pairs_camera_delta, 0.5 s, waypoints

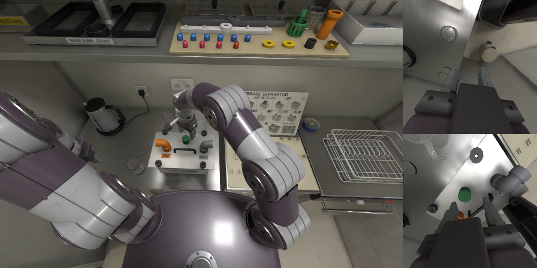R -69 -3 777, 0 55 83, 78 52 -34, 60. L -392 121 570, 0 55 84, 13 83 -54, 44. Base. Camera 904, 0 -56 -83

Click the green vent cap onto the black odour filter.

R: position x=+57 y=+12 z=-35 rotation rx=-0.3 ry=+19.3 rz=+28.7 | L: position x=+0 y=+0 z=+0 rotation rx=+0.0 ry=-0.1 rz=+0.0 | base forward=+0 left=+0 turn_left=+0.0
